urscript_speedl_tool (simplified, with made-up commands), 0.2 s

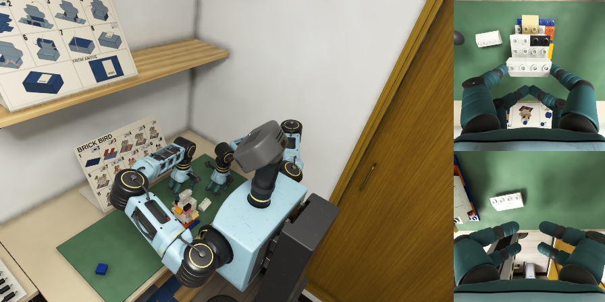R 92 937 954, 0 100 0, 61 0 79, 25, tips 19 -21 109, 19 20 109, -19 20 109, -19 -20 109. L -67 877 876, 0 100 0, -61 0 -79, 57, tips 18 36 131, 19 -37 131, -19 -6 124, -19 6 124. Base. Camera 1027, 8 59 80, 99 -14 0

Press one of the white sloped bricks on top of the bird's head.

right: speedl(in_tool([-0.001, -0.006, -0.001, 0.00, 0.00, 0.00]), a=5)
right: rq_move(198)
right: set_thumb([0.000, 0.000, 0.000])
right: set_index([0.000, 0.000, 0.000])
right: set_middle([0.000, 0.000, 0.000])
right: set_ring([0.000, 0.000, 0.000])
left: speedl(in_tool([-0.002, 0.004, 0.004, 0.00, 0.00, 0.00]), a=5)
left: rq_move(159)
left: set_thumb([0.000, 0.000, 0.000])
left: set_index([0.000, 0.000, 0.000])
left: set_middle([0.000, 0.000, 0.000])
left: set_ring([0.000, 0.000, 0.000])
set_base([0.000, 0.000, 0.00])
